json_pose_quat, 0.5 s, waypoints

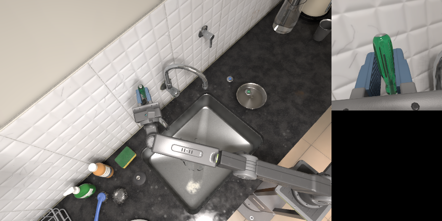R 673 244 1253, 82 -48 30, -50 -87 -4, 21. Camera 290 356 1914, 37 -17 -91, -67 -73 -14
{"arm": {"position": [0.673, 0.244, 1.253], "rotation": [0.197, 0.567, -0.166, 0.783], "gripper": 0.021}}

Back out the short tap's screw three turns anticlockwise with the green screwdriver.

{"arm": {"position": [0.675, 0.245, 1.236], "rotation": [0.191, 0.573, -0.161, 0.781], "gripper": 0.000}}
